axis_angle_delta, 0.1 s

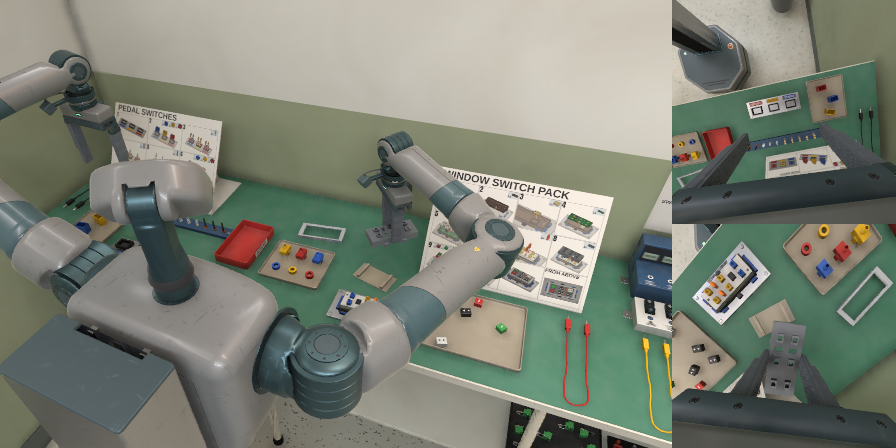R 669 -134 123, 2 0 -100, 74 67 1, 53. L 436 588 301, 0 0 -100, 0 100 0, 128. Base. Camera -295 -442 992, 69 34 -64, 42 -91 -3

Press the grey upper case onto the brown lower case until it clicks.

right position: -4.3 0.0 1.9; rotation: -0.01 0.02 1.00 32.5; gripper: 4.5
left position: 0.0 0.0 0.0; rotation: 0.80 -0.59 0.05 0.1
base: 0.0 0.0 0.0
